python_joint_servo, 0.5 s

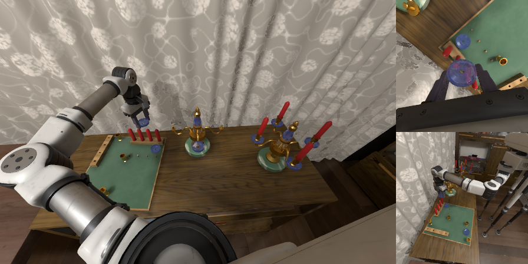R joints -51 95 86 85 85 95 100, 807 80 975, -1 -2 -100, -72 70 -1, 53. Torso joints 652. Base. Camera 247 -23 1443, 66 -20 -73, -29 -96 0
arm.servo_j([-0.893, 1.655, 1.493, 1.486, 1.476, 1.650, 1.743])
arm.gripper.move(0.053)
torso.move(0.652)
base.move(0.000, 0.000, 0.000)

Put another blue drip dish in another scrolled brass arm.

arm.servo_j([-0.764, 1.662, 1.473, 1.602, 1.439, 1.651, 1.763])
arm.gripper.move(0.048)
